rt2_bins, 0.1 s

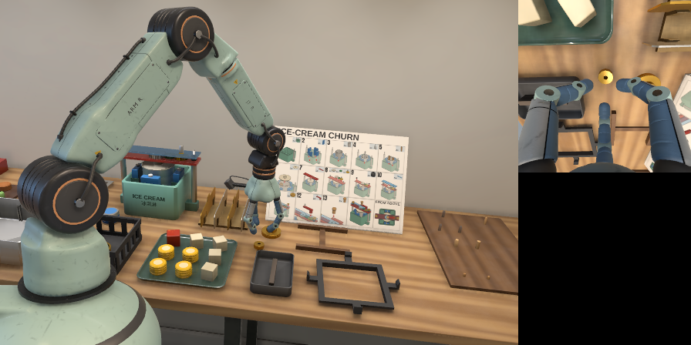R 312 -375 73, -1 1 -100, 76 -65 -1, 38, tips 0 -27 146, 23 14 147, -23 13 146. Base. Camera -745 -294 679, 92 -6 -39, -4 -100 5

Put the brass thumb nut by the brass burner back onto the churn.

0 128 128 126 128 128 128 188 128 128 128 128 128 128 128 128 128 128 128 128
